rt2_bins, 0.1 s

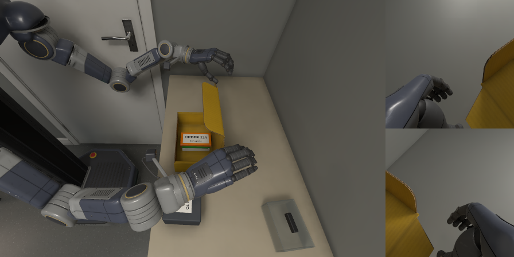R 742 -230 219, 73 33 -59, 54 24 81, 56, tips 15 14 124, 21 83 125, 4 85 125, -12 84 121, -28 86 109. L 749 127 215, 72 -32 -61, -56 25 -79, 58, tips 15 -11 124, 21 -83 126, 4 -83 126, -12 -84 121, -27 -86 109. Base. Camera 622 -420 615, 3 60 -80, 100 0 3

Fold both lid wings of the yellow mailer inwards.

0 129 128 128 128 128 128 100 128 128 128 128 128 128 128 128 128 128 128 128 128 128 128 128 128 128 128 128 128 100 128 128 128 128 128 128 128 128 128 128 128 128 128 128 128 128 128 128
